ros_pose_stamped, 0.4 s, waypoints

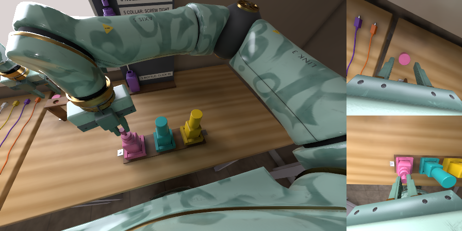R 341 82 161, 0 0 -100, 24 -97 0, 14. L 666 424 74, 20 3 -98, 16 -99 0, 53. Base. Camera 159 -18 444, 55 -14 -82, -25 -97 0
right_pose: {position: {x: 0.3414, y: 0.0819, z: 0.1605}, orientation: {x: -0.992, y: -0.123, z: 0.002, w: 0.001}}
right_gripper: {position: 0.0145}
left_pose: {position: {x: 0.6663, y: 0.4244, z: 0.0739}, orientation: {x: -0.992, y: -0.079, z: -0.100, w: 0.007}}
left_gripper: {position: 0.0527}
base: {forward: 0.0000, left: 0.0000, turn_left: 0.000}

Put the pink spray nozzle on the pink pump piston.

right_pose: {position: {x: 0.3408, y: 0.0812, z: 0.1440}, orientation: {x: -0.992, y: -0.123, z: 0.002, w: 0.001}}
right_gripper: {position: 0.0000}
left_pose: {position: {x: 0.6663, y: 0.4245, z: 0.0737}, orientation: {x: -0.992, y: -0.079, z: -0.100, w: 0.007}}
